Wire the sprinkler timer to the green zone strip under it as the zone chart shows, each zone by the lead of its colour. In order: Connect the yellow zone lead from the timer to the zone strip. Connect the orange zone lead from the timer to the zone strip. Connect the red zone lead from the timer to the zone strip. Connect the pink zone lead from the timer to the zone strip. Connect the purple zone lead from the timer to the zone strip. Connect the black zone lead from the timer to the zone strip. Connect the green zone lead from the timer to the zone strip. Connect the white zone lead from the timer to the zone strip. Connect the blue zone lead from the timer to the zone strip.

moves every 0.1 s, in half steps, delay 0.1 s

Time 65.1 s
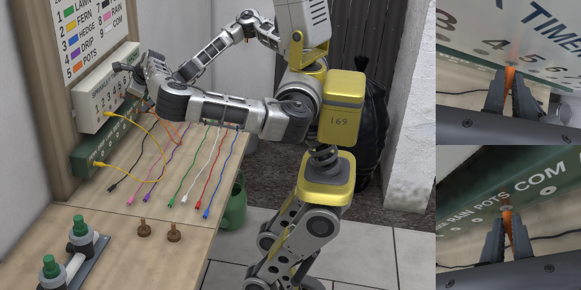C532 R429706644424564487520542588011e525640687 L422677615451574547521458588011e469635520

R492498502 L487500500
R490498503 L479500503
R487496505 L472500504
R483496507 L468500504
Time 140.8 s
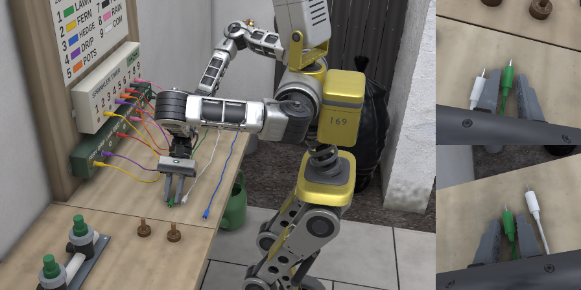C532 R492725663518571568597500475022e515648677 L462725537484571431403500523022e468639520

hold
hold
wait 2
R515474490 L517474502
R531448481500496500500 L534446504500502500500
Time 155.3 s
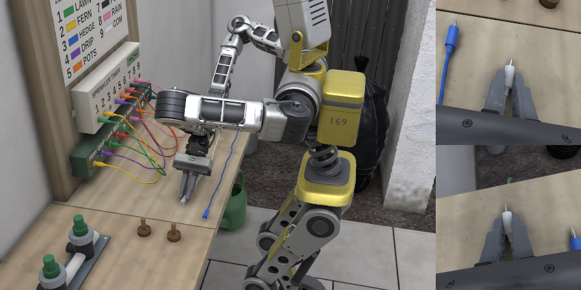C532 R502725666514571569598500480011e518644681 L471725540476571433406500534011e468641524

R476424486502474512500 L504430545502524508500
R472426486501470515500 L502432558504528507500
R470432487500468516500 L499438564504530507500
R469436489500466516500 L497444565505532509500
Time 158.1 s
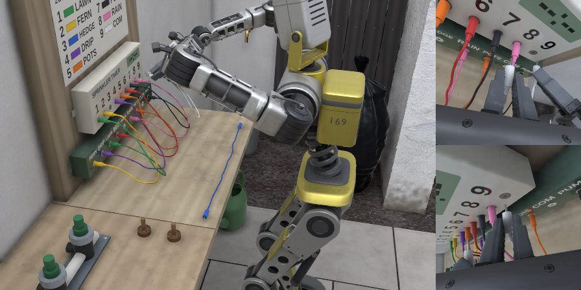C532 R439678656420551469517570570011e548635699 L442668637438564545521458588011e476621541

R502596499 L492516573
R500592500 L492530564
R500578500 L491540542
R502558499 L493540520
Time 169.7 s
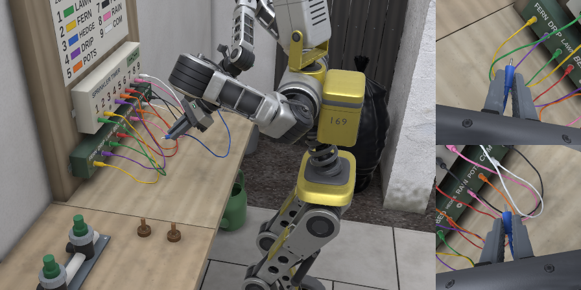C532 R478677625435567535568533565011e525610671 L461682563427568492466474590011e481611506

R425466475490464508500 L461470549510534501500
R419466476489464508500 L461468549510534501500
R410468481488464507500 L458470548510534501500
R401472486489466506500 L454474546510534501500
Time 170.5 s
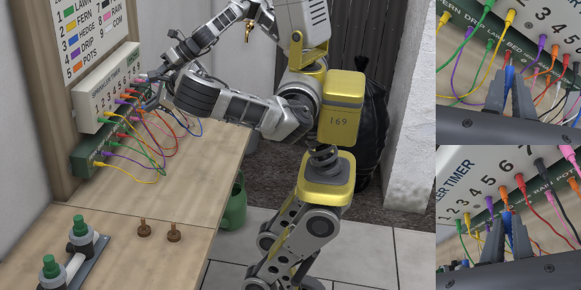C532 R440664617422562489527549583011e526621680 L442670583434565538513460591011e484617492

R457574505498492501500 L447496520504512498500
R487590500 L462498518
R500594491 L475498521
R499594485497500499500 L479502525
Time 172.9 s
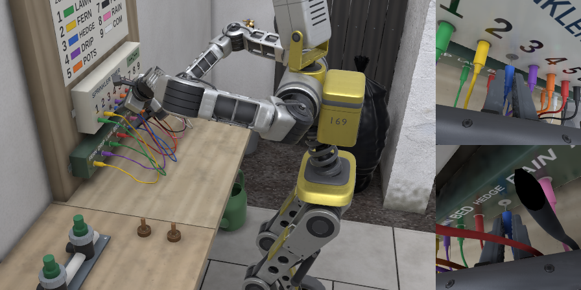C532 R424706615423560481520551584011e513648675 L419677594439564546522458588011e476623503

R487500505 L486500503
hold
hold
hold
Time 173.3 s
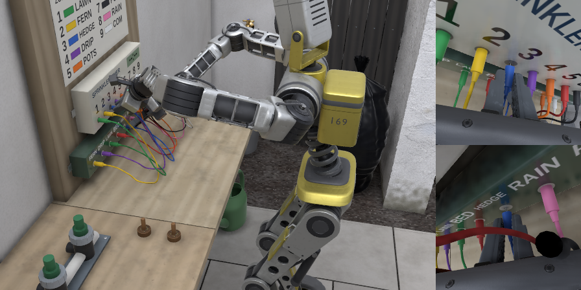C532 R422706615423561481519551584011e512648674 L417677594439564546522458588011e476624504

R493500504 L487500500
R489500506 L480500502
R486498508 L474500503
R484498509 L471500505
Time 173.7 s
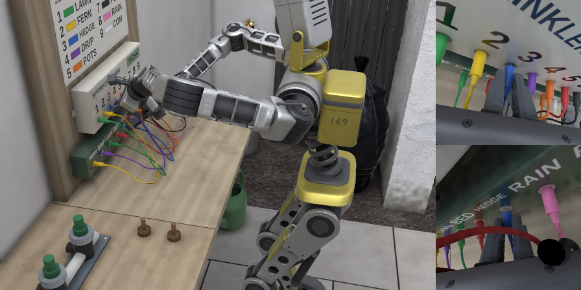C532 R422706615423561481519551584011e512648674 L416677595439565546522458588011e475624505

R480498509 L474500503
R474498512
R472498511 L480500502
R470498512 L485500501
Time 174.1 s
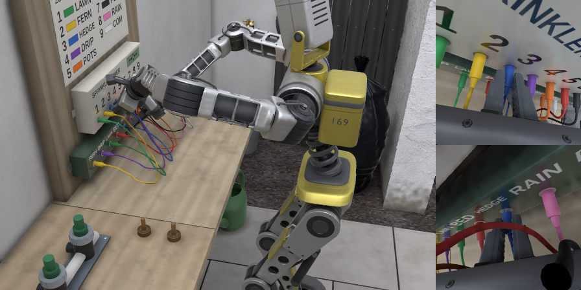C532 R421706616424561480519551584011e512647673 L416677595440565546522458588011e475624505

R474498512 L487500500
hold
hold
hold
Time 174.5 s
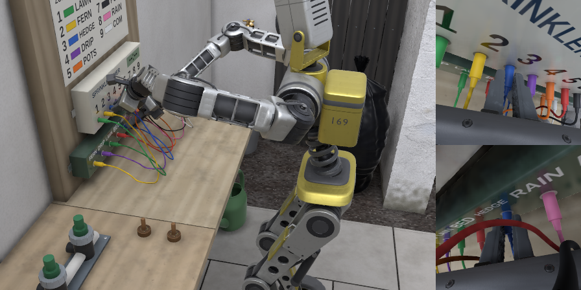C532 R420706616424562480519551584011e511647673 L416677595440565546522458588011e475624505

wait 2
R489500506 L494500501
R501500502 L502500499
R502500499
R502500499 L502498499
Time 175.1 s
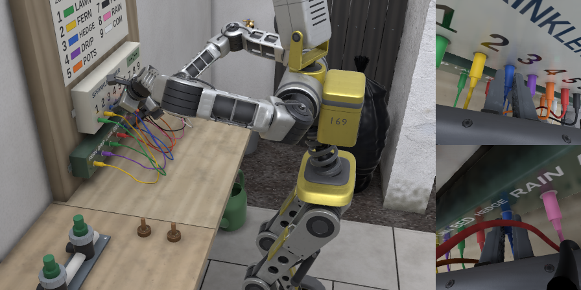C532 R420706616423561481519551584011e512648673 L416677595439564546522458588011e475624504

hold
hold
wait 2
R504502500
R506502499
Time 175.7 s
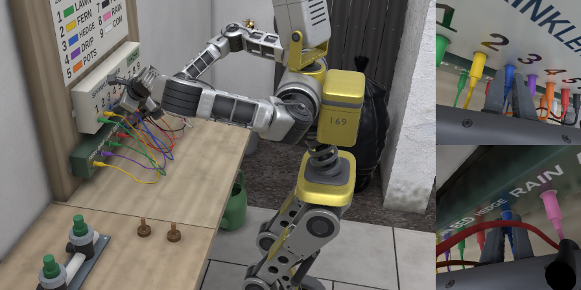C532 R420706616422560481519551584011e512648673 L416677595439564546522458588011e475624505

hold
hold
R506502499499500498510 L504498498500500500510
hold
hold
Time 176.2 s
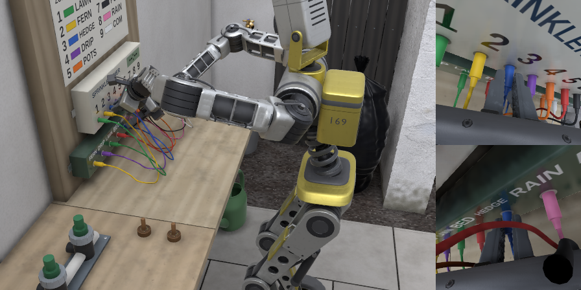C532 R421706616422560481519551584019e512649674 L416677595439564546522458588019e475624504

hold
R509490504 L508494493
R532474508 L526476481
R554462511 L545460469e526474461
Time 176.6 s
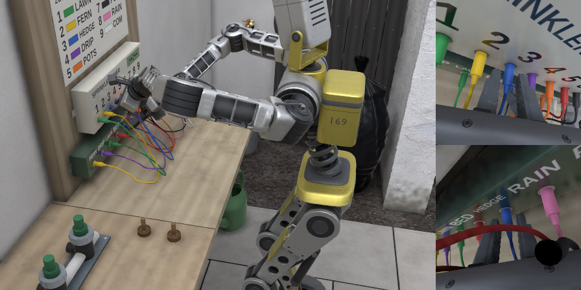C532 R422706616423561481520551584021e512648674 L417677594439564546522458588021e476624503

R571456514 L558456459e534472450
R583458514 L568464454e538480440
R591464512 L573470451
R593470515501500497500e555472543 L575478450499500498500
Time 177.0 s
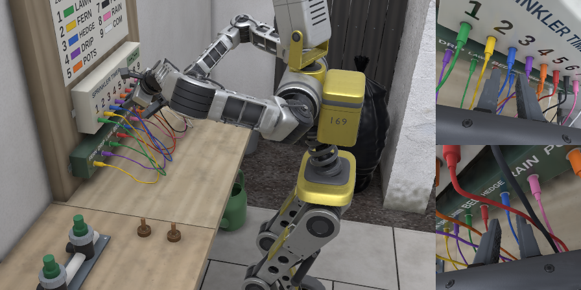C532 R437697619423560481520551584021e521643684 L429668586438564546522458588021e483619492

R593472520503498496500 L574484448498500496500
R589474529503496494500 L568488445495502496500
R584472541503496489500 L561492444492504493500
R578472555506494485500 L550494445489506488500e541510450
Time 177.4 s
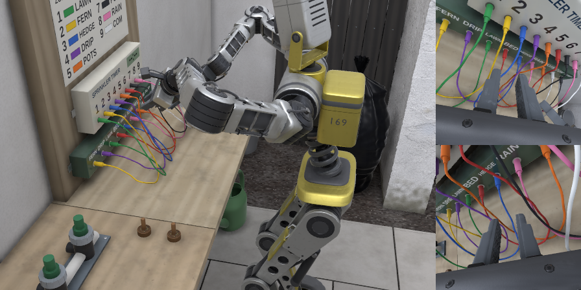C532 R457690623424562481520550585021e535637693 L445664574440566545522459588021e492620479

R569470565508492482500 L540496444488506486500e538514457
R561470574509492479500 L529498445486506483500e531516465
R554468578508492477500 L521498447485508481500
R545468578509492475500 L513498452483508482500
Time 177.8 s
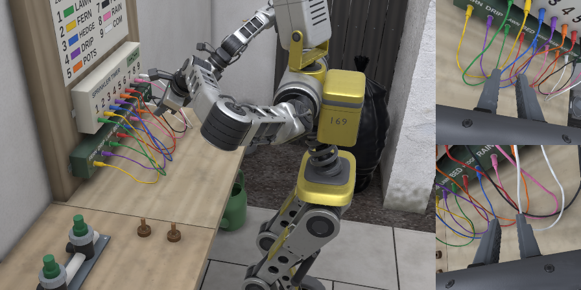C532 R473684637433572481521543588021e556633701 L454663562449575542522464591021e500623469

R538472577509492475500 L508500457484506484500
R530476568506494478500 L503500464487506484500
R522480552505494484500 L502500474489504488500
R512486534503496489500 L500500484491502491500
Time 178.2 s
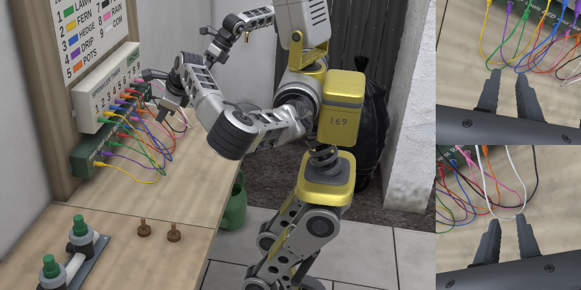C532 R482677653448583482523534591021e570635704 L456662552461585536523472593021e503626466

hold
L499500498
hold
hold
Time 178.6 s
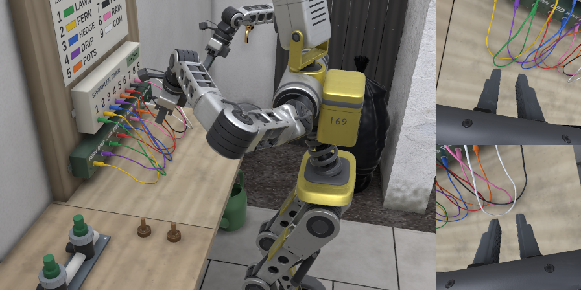C532 R483676657452586482522532592021e571636704 L456662550465588532523475594021e503625466

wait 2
R496500502
hold
R498500501
hold
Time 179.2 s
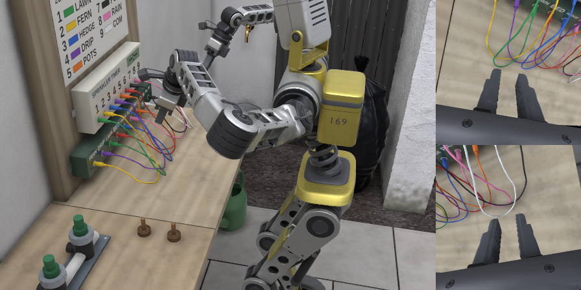C532 R483676657452586482523532592021e571635704 L456662550464588532523475594021e503625466

hold
R500500500502500499500
hold
hold
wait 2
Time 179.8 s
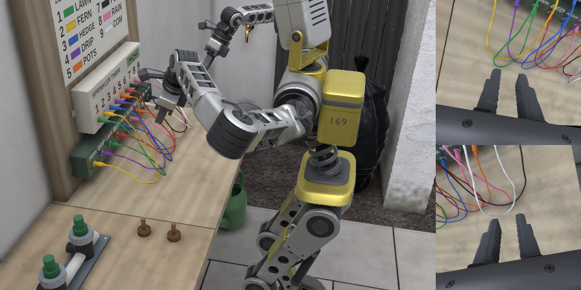C532 R483676657452586483523531592021e570635704 L456662550464588532523475594021e503625466

hold
hold
hold
hold
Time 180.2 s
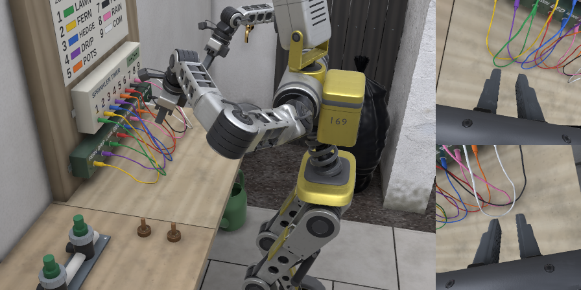C532 R483676657452586483523531592021e570635704 L456662550464588532523475594021e503625466

hold
hold
hold
hold
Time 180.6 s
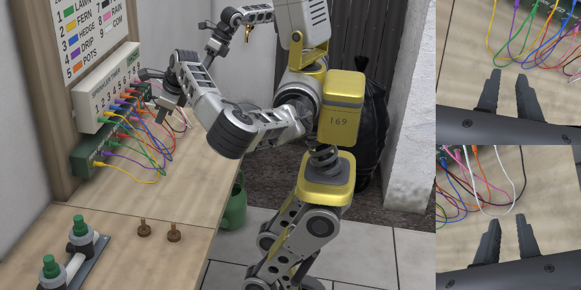C532 R483676657452586483523531592021e570635704 L456662550464588532523475594021e503625466

done
